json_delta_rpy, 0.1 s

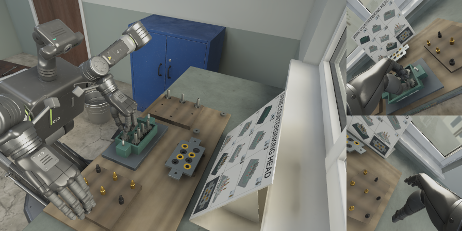R 550 -354 165, 0 0 -100, 100 -1 0, 96, tips 15 -12 123, 21 106 124, 4 106 125, -13 107 122, -28 104 102. L 481 -43 100, 3 -1 -100, -100 1 -3, 9, tips 14 -33 125, 24 -56 126, 7 -57 125, -10 -41 61, -21 -40 56. Base. Camera 875 -550 633, -31 74 -60, 91 42 5

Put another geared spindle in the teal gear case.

{"right": {"position": {"x": 0.0, "y": -0.5, "z": -0.1}}, "left": {"position": {"x": 0.7, "y": 18.7, "z": 4.1}, "grip": 0.18, "thumb": {"thumb_x": -0.1, "thumb_y": 3.6, "thumb_z": 0.0}, "index": {"index_x": 0.1, "index_y": -5.8, "index_z": 0.1}, "middle": {"middle_x": 0.0, "middle_y": -5.4, "middle_z": 0.4}, "ring": {"ring_x": 0.1, "ring_y": 0.2, "ring_z": 2.3}, "little": {"little_x": -0.4, "little_y": 0.0, "little_z": 1.0}}}
